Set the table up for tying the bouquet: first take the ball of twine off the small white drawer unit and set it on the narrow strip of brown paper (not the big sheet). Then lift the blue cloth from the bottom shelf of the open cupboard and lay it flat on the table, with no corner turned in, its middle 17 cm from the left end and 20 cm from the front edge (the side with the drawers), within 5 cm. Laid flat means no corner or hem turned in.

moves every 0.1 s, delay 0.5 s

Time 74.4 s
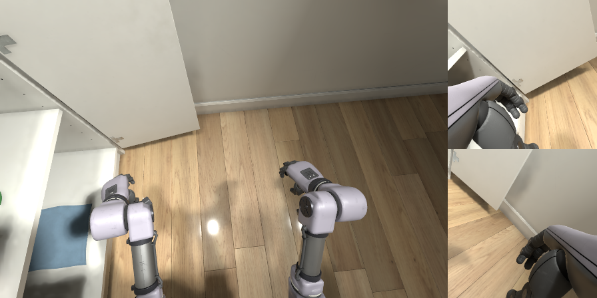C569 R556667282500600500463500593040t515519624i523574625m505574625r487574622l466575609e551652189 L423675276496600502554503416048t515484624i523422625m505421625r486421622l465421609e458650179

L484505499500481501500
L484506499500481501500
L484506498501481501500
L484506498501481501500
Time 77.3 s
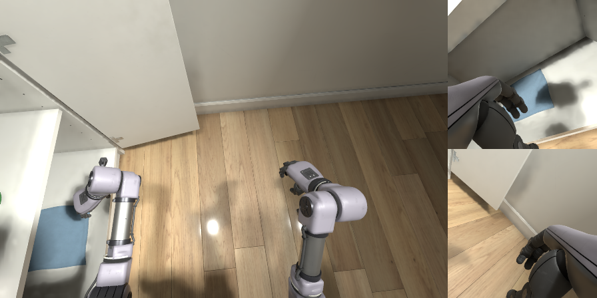C569 R556667282500600500463500593040t515519624i523574625m505574625r487574622l466575609e551652189 L385691271492600498592508539048t515484624i523422625m505421625r486421622l465421609e427651202

L469522494502484500500
L474524495501490500500
L476527496500496500500
L481527496
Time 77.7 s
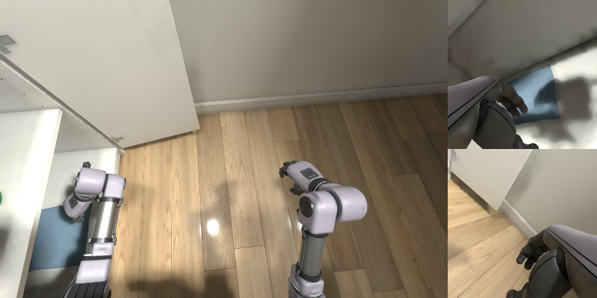C569 R556667282500600500463500593040t515519624i523574625m505574625r487574622l466575609e551652189 L368703267493600498582507557048t515485624i523422625m505421625r486421622l465421609e415647206

L487523498
L493518499
L496513500
L499507500
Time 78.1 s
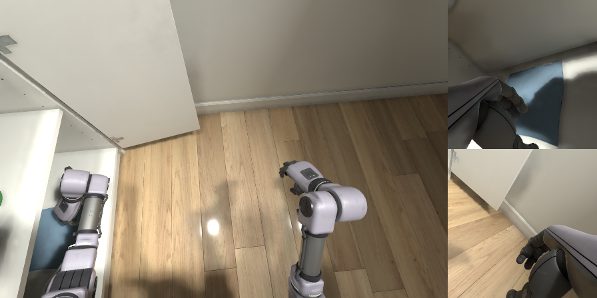C569 R556667282500600500463500593040t515519624i523574625m505574625r487574622l466575609e551652189 L355713265494600498570505571048t515484624i523422625m505421625r486421622l465421609e411644214

hold
hold
hold
L499502500
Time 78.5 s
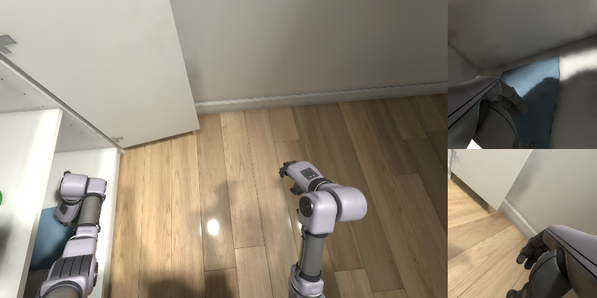C569 R556667282500600500463500593040t515519624i523574625m505574625r487574622l466575609e551652189 L350722264494600498570505571048t515484624i523422625m505421625r486421622l465421609e411643220

L498506500
L498509500
L499509501
L499508500
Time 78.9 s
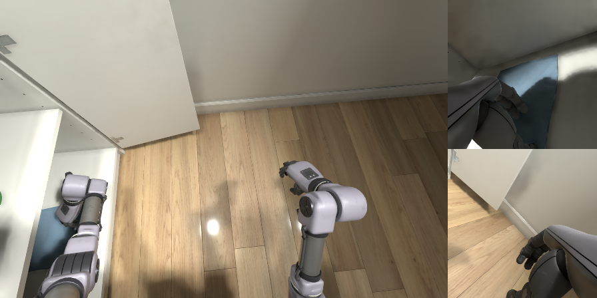C569 R556667282500600500463500593040t515519624i523574625m505574625r487574622l466575609e551652189 L349723264494600498570506571048t515484624i523422625m505421625r486421622l465421609e412643220

L499506500
hold
L502503498t503500501
Lt504500501
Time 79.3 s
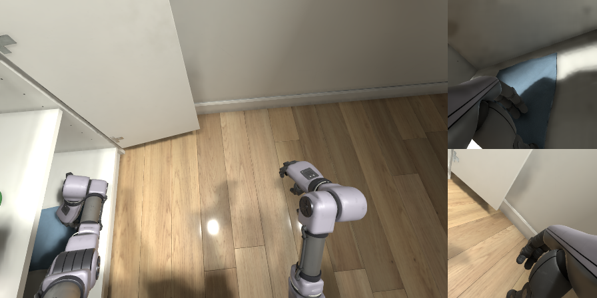C569 R556667282500600500463500593040t515519624i523574625m505574625r487574622l466575609e551652189 L349726264494600498570506571048t515484624i523422625m505421625r486421622l465421609e412642224

hold
Lt504500501
hold
hold
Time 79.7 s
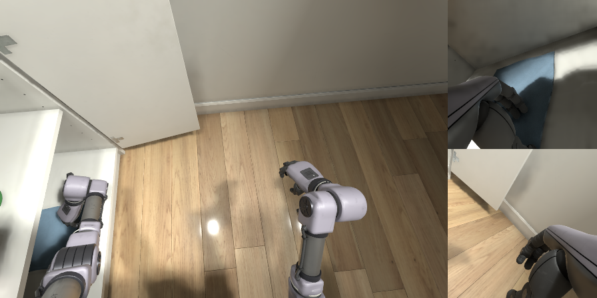C569 R556667282500600500463500593040t515519624i523574625m505574625r487574622l466575609e551652189 L348727265494600499570505571048t512485624i523422625m505421625r486421622l465421609e412642224

L501503499t502497500i500503500m500504500r500504500l501503500
Lt501495500i500505500m500505500r500505500l501504500
L501502499m500505500r500505500l501504500
Lt501495500i500505500m500505500r500505500l501504500
Lt501495500i500505500m500505500r500506500l501504500
Li500505500m500506500r500506500l501504500
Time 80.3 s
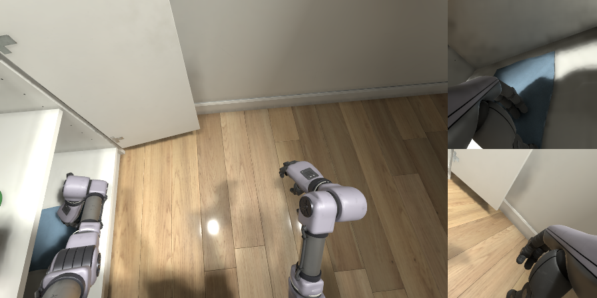C569 R556667282500600500463500593040t515519624i523574625m505574625r487574622l466575609e551652189 L348727264494600499570505571047t514484624i523422625m505422625r486422622l465422609e412642224

Lt501495500i500505500m500506500r501506500l501505500
Lt501495500i500505500m500506500r501506500l501505500
L502503498t501495500i500505500m500506500r501506500l501505500
Lt500495500i500505500m500506500r501506500l501505500
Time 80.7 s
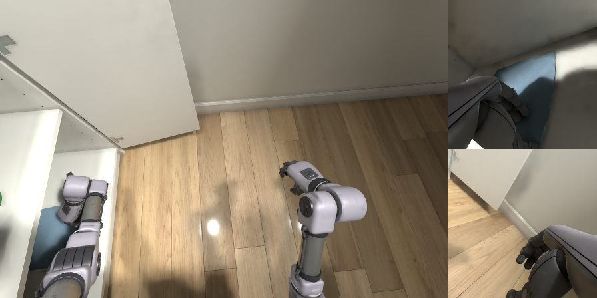C569 R556667282500600500463500593040t515519624i523574625m505574625r487574622l466575609e551652189 L348727265494600499570505571036t514480624i523429625m505429626r487429622l467427609e412642224

Lt500495500i500505500m500506500r501506500l501505500
L501503497t500494500i500505500m500506500r501506500l501505500
Lt500494500i500505500m500506500r501506500l501506500
Lt500494500i500505500m500506500r501506499l501506500
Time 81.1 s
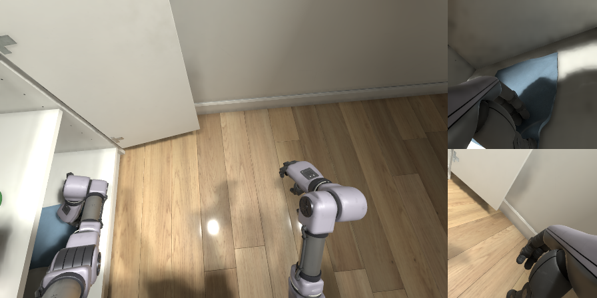C569 R556667282500600500463500593040t515519624i523574625m505574625r487574622l466575609e551652189 L348727265494600499570505571025t515476625i522435625m505436626r488437622l468433609e412642224

Lt500494500i499505500m500506500r501506499l501506500
Lt501494500i499506500m500506500r501506500l501506500
Lt501494500i499506500m500506500l501506500
Li499507498m500505499l501506500
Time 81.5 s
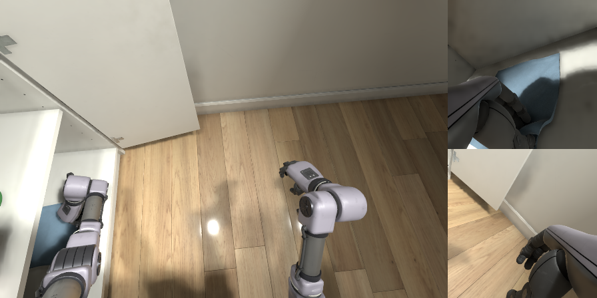C569 R556667282500600500463500593040t515519624i523574625m505574625r487574622l466575609e551652189 L348727264494600499570505571012t515470625i521442625m505443626r489445622l469440610e412642224

Lt501489497m500505498
Lt503474491i499514495m500509496
L503503499t505462482i498520491m500512493
Lt506459479i498522489m500513492
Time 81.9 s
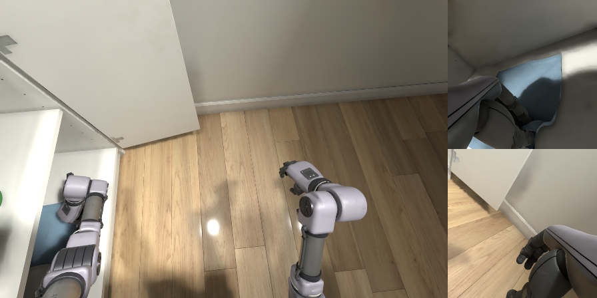C569 R556667282500600500463500593040t515519624i523574625m505574625r487574622l466575609e551652189 L348727264494600499570506571004t514467625i521447626m505449627r489452622l471448610e412642224

hold
Lm500514493
hold
Lt506461480
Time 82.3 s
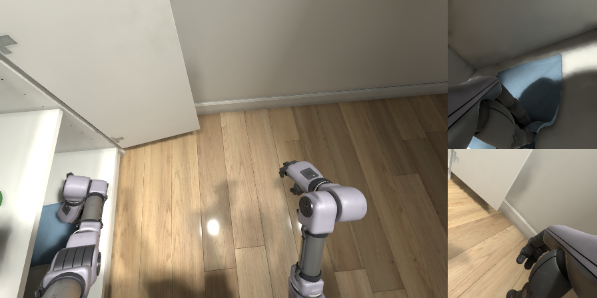C569 R556667282500600500463500593040t515519624i523574625m505574625r487574622l466575609e551652189 L348727264494600498570506571001t514465625i521449626m505449627r489453622l472452610e412642224

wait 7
L503500499
L504496499
L504490499
L504484499
L503481500
L503480500
L503484501
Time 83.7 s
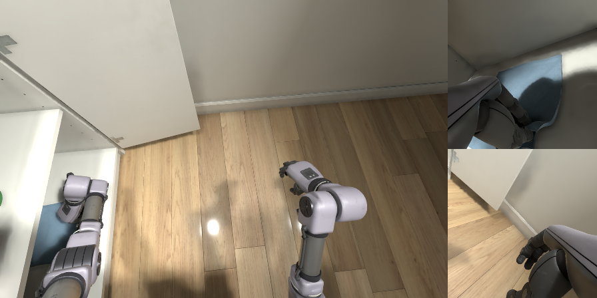C569 R556667282500600500463500593040t515519624i523574625m505574625r487574622l466575609e551652189 L349726264494600498570506571001t514464625i521448626m505449627r489453622l472452610e412643223

L503488501
hold
L500498500
hold
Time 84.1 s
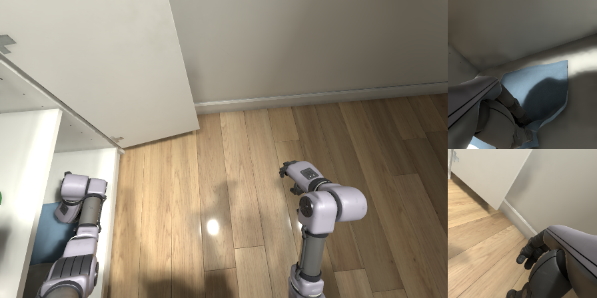C569 R556667282500600500463500593040t515519624i523574625m505574625r487574622l466575609e551652189 L350719264493600498570506571001t514464625i521448626m505449627r489453622l472452610e410643216

hold
hold
hold
hold
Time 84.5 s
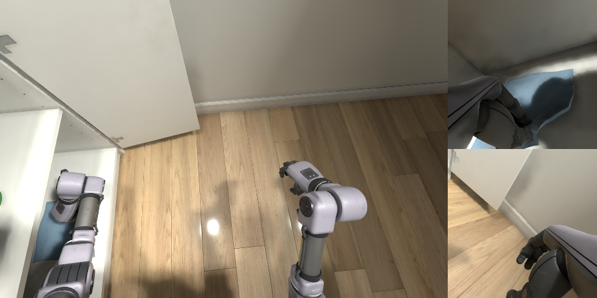C569 R556667282500600500463500593040t515519624i523574625m505574625r487574622l466575609e551652189 L351715264494600498570506571001t514464625i521448626m505449627r489453622l472452610e410643215

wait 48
R500499501t500499500i500502500m500502500r500502500l500501500 L506496501500501500500
R501498501t500496500i500504500m500504500r500504500l499504500 L511491501500504499500
R502497501 L518486502500506499500
R502497502 L523482502500508498500
R502497502500500501500 L530477504500510498500
